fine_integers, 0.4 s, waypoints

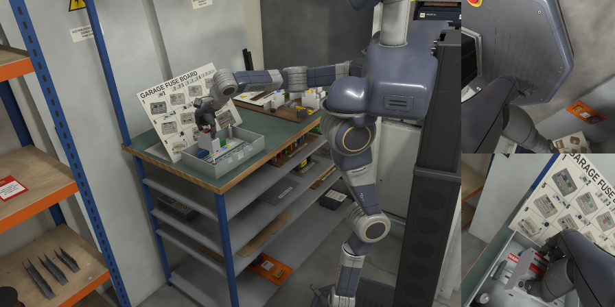R 626 8 1000, -1 -1 -100, 96 -27 0, 25, tips 15 19 124, 14 74 126, 6 45 62, -10 42 56, -22 42 51. L 171 93 432, 72 -58 -38, 49 6 87, 96, tips 15 12 123, 21 -106 124, 4 -106 125, -13 -107 122, -28 -104 102. Base. Camera -106 1014 1616, 47 -73 -50, -87 -49 -10
62597,828,99988,24995,18985,-155,2495,1482,1936,12437,1437,7383,12564,620,4478,6237,-1001,4244,5606,-2200,4160,5075,17090,9277,43232,15954,11604,3530,9600,1506,1198,12309,2108,-10568,12423,399,-10622,12529,-1253,-10687,12155,-2814,-10439,10221,0,0,0

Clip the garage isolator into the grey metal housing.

62886,2093,100064,24980,19020,-73,940,1592,3597,12127,1648,5774,12222,621,4481,6228,-1046,4192,5670,-2169,4160,5064,17084,9278,43241,15953,11580,3552,9600,1506,1198,12309,2108,-10567,12423,399,-10621,12529,-1253,-10687,12156,-2814,-10439,10221,0,0,0
